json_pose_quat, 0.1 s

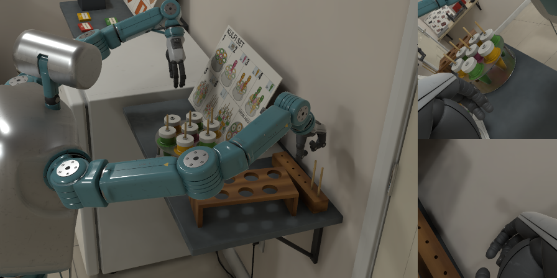R 748 -336 149, 6 2 -100, 97 22 6, 8, tips 18 30 106, 18 63 108, 7 43 74. L 630 246 133, 0 0 -100, 18 98 0, 54, tips 15 -12 124, 22 -81 125, 4 -81 125. Base. Camera -169 -1404 1055, 42 74 -53, 88 -48 3
{"right": {"position": [0.748, -0.336, 0.149], "rotation": [0.016, 0.626, 0.780, 0.024], "gripper": 0.008, "thumb": [0.018, 0.030, 0.106], "index": [0.018, 0.063, 0.108], "middle": [0.007, 0.043, 0.074]}, "left": {"position": [0.630, 0.246, 0.133], "rotation": [0.001, -0.088, -0.996, 0.001], "gripper": 0.054, "thumb": [0.015, -0.012, 0.124], "index": [0.022, -0.081, 0.125], "middle": [0.004, -0.081, 0.125]}, "base": [0.000, 0.000, 0.000]}

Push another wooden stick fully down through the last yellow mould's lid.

{"right": {"position": [0.762, -0.353, 0.138], "rotation": [0.017, 0.628, 0.777, 0.024], "gripper": 0.009}, "left": {"thumb": [0.015, -0.011, 0.124], "middle": [0.004, -0.082, 0.125]}}
